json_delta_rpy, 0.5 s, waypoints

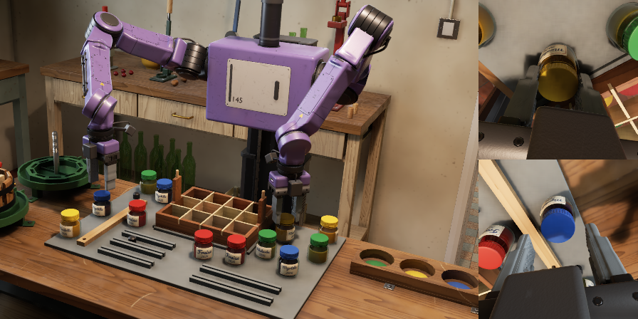R 524 -283 109, 0 0 -100, -30 -95 0, 60. L 427 210 80, 0 0 -100, 67 -74 0, 43. Base. Camera 1813 606 789, -87 -34 -36, -38 92 6

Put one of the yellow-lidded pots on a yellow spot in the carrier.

{"right": {"position": {"x": -0.7, "y": -0.3, "z": 0.4}, "rotation": {"roll": 0.0, "pitch": -0.1, "yaw": 0.0}}, "left": {"position": {"x": -67.7, "y": -69.8, "z": 63.5}, "rotation": {"roll": -0.1, "pitch": 0.0, "yaw": -17.1}, "grip": 0.35}}
